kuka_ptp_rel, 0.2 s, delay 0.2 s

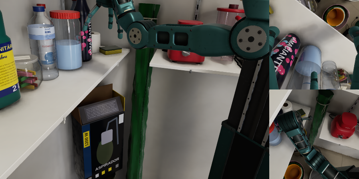R joints 71 76 73 -35 -114 -142, 219 -557 1344, 8 -11 -99, 66 75 -3, 148, tips 0 -84 153, 73 42 153, -73 42 153. Torso joints 779. Camera 628 292 1502, -51 -75 -42, -84 54 5

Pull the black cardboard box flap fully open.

PTP_REL {A1 0.00, A2 0.26, A3 -0.14, A4 -0.03, A5 -0.10, A6 -0.07}
SET_torso({t1 -20.8})
